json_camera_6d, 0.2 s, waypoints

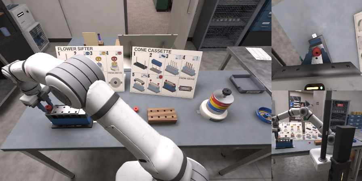R -440 82 661, 0 68 74, 29 -70 65, 29. Base. Camera 684, 0 -68 -73
{"arm": {"position": [-0.440, 0.082, 0.661], "rotation": [-0.957, -0.213, 0.196, 0.290, -0.704, 0.648], "gripper": 0.029}, "base": [0.000, 0.000, 0.000]}

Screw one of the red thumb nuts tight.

{"arm": {"position": [-0.440, 0.082, 0.661], "rotation": [-0.958, -0.211, 0.194, 0.286, -0.705, 0.649], "gripper": 0.017}, "base": [0.000, 0.000, -0.001]}
